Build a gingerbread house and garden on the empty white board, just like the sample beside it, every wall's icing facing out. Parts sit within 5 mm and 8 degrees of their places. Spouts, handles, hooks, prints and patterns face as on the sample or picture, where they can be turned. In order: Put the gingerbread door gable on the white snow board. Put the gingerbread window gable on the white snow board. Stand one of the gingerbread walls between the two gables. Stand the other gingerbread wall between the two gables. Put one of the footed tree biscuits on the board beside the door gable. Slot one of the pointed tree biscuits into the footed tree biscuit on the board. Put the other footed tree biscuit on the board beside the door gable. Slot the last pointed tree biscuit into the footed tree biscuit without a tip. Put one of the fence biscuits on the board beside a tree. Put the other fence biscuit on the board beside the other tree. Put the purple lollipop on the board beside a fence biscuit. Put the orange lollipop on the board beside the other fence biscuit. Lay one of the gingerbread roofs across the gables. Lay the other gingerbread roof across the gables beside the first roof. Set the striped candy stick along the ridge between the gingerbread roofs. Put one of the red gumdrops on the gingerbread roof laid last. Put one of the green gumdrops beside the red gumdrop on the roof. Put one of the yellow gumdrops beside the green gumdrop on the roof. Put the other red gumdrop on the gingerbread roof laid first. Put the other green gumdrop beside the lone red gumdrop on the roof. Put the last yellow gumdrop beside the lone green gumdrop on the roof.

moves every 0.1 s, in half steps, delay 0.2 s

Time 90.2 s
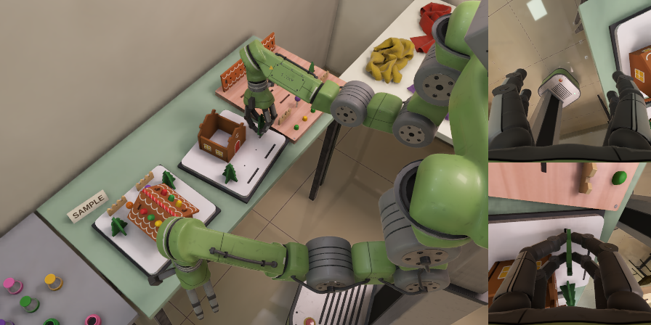C555 R516762465510597477585479451000t518491646i518508646m482509646r482492647e575706439 L472740329500600500458500591126t518574647i518426647m482426647r482574647e545704326

hold
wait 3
R504500500
hold
hold
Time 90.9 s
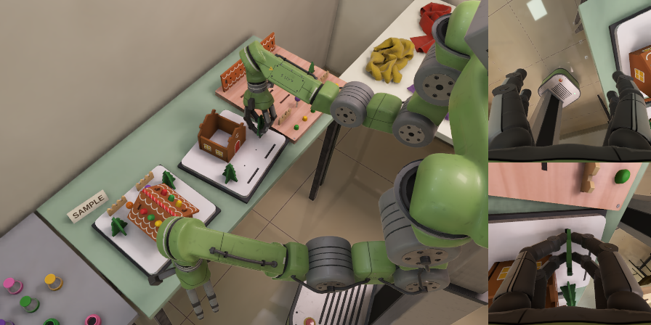C555 R516762465510597476585480451000t518491646i518508646m482509646r482492647e575707439 L472740329500600500458500591126t518574647i518426647m482426647r482574647e545704326

hold
R502502499
R500504500498500501500
R500506500
R501508502
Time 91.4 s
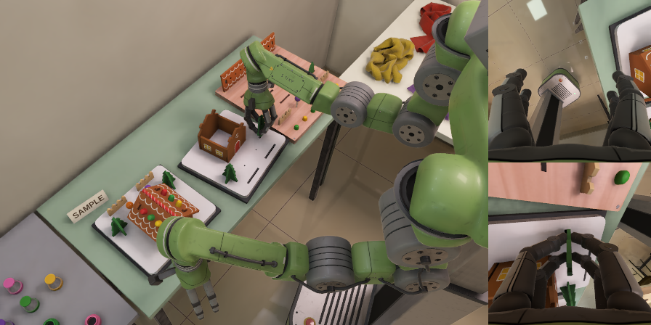C555 R516763465510597476585480451000t518491646i518508646m482509646r482492647e575707439 L472740329500600500458500591126t518574647i518426647m482426647r482574647e545704326

R503508501
R501504502
R499500503
R500500504
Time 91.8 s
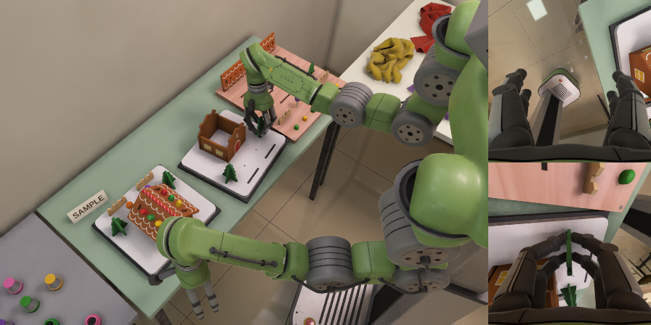C555 R516765465510596476585479452000t518491646i518508646m482509646r482492647e575708439 L472740329500600500458500591126t518574647i518426647m482426647r482574647e545704326

R500500506501500502500
R504500505504502505500
R508500504506502511500
R511500502510502516500
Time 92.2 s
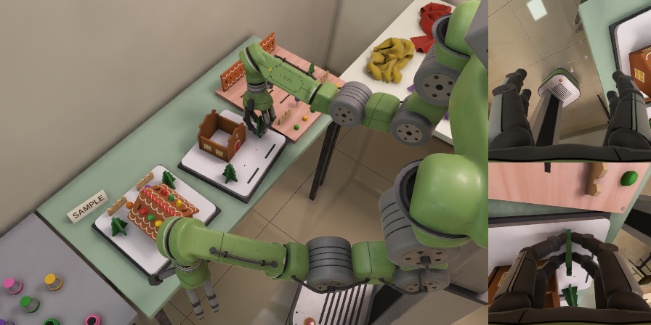C555 R515765466509597476585480451000t518491646i518508646m482508646r482492647e575708440 L472740329500600500458500591126t518574647i518426647m482426647r482574647e545704326

R511502500514502516500
R509504497517504513500
R506510493522502507500
R504512492524502502500
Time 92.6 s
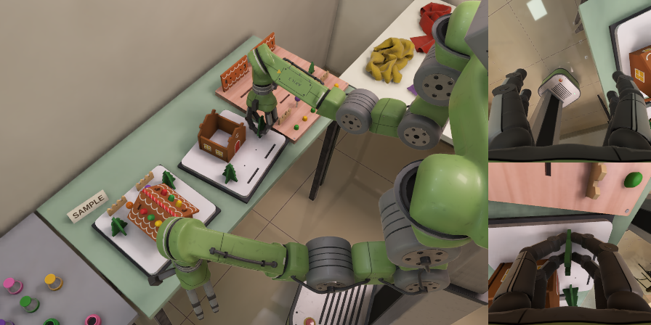C555 R516765466500598482586491449001t518491646i518508646m482508646r482492647e581712436 L472740329500600500458500591126t518574647i518426647m482426647r482574647e545704326

R501514491520500497500
R502512493515500494500
hold
hold
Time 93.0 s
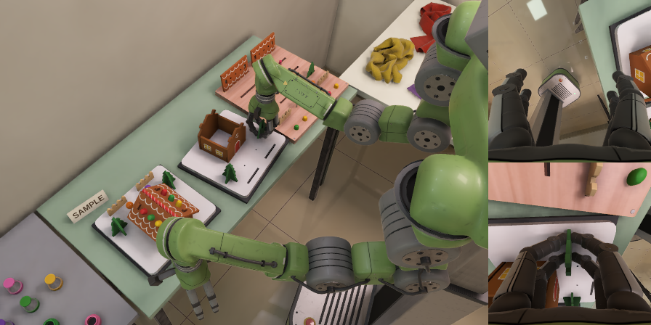C555 R516767465497600496585500447000t518491646i518508646m482508646r482492647e585716431 L472740329500600500458500591126t518574647i518426647m482426647r482574647e545704326

R502500499
hold
Rt500509496i500487494m500486494r500516493
Rt500503499i500495498m500495498r500505498
Rt500499500i500501500m500501500r500499500
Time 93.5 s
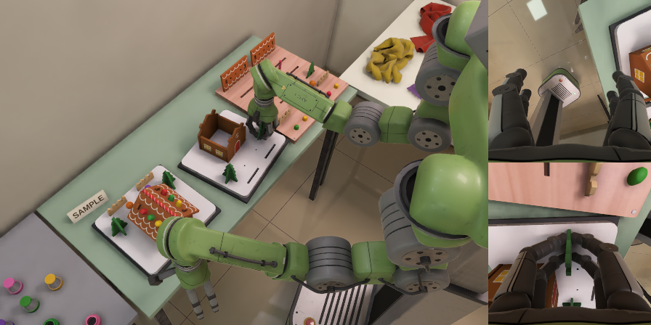C555 R516768465499600500585500447000t518491646i518508646m482508646r482492647e585717430 L472740329500600500458500591126t518574647i518426647m482426647r482574647e545704326

Rt500499500i500501500m500501500r500499500
Rt500498500i500502500m500502500r500499500
Rt500498500i500502500r500498500
Rt500494500i500506500m500506500r500493500
Rt500492500i500509500m500509500r500490499
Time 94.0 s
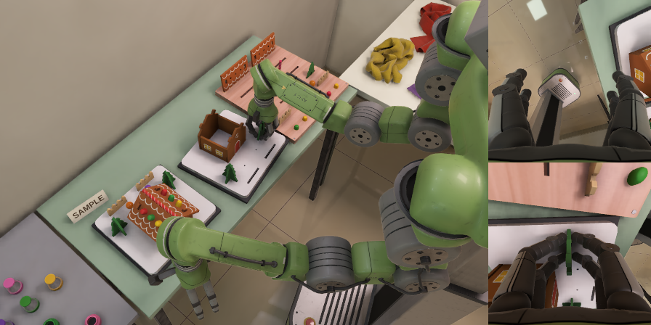C555 R516768464499600499585500447005t518489646i518510646m482511647r482490647e585717430 L472740329500600500458500591126t518574647i518426647m482426647r482574647e545704326

Rm500508500
hold
Rr500498500
hold
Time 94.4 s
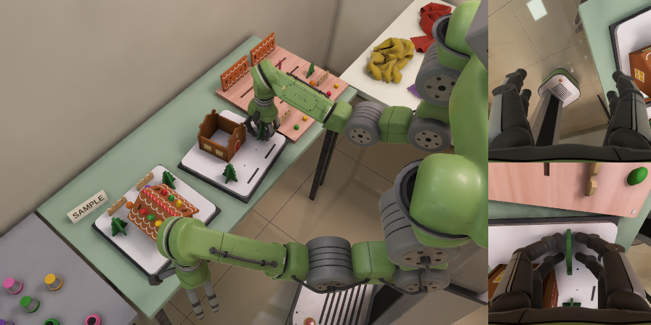C555 R516768464499600499585500447020t518482646i518517646m482518647r482482646e585717430 L472740329500600500458500591126t518574647i518426647m482426647r482574647e545704326

Ri500501500
R502492499
R502482499
R502468499
